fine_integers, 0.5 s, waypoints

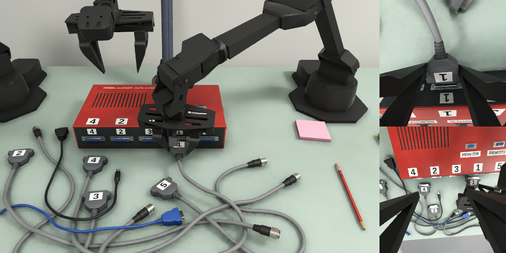R 273 -78 214, -4 3 -100, 1 100 3, 66. L 313 37 45, -25 4 -97, -16 -99 0, 42. Camera 833 50 480, -81 2 -59, 1 100 1
27307,-7811,21407,-85,-31045,-529,6600,31309,3730,4467,-30866,2521,4021,4176

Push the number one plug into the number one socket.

27318,-7790,21425,-84,-31051,-538,6600,30682,3553,4370,-30872,2470,3957,3764
